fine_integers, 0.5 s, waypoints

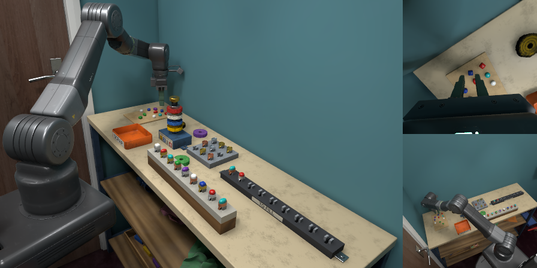R 706 243 56, 0 0 -100, -65 -76 0, 24. Base. Camera -222 -729 541, 71 56 -43, 63 -78 3
70631,24315,5580,29443,-10916,53,2384,0,0,0

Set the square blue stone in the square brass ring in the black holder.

70563,23948,2384,29511,-10691,45,2384,-6,-9,-1
